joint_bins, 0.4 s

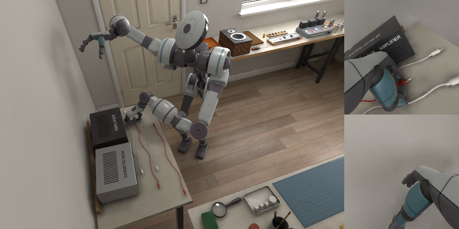R joints 85 108 -11 138 63 -100 129, 493 -536 553, 75 -12 -65, 1 -98 19, 119, tips 21 -14 152, 30 130 154, 6 130 155. L joints 88 3 -84 113 25 -87 59, 492 -318 1, 1 -1 -100, -77 64 -2, 12, tips 24 -36 133, 26 -81 135, 9 -55 92. Torso joints 347. Base. Camera 1464 499 1277, -64 -32 -70, -42 91 -4

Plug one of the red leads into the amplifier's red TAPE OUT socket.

128 128 128 128 128 128 128 255 128 128 128 128 128 128 128 128 128 127 128 127 127 127 129 128 26 128 128 128 128 128 128 128 128 128 128 128 128 128
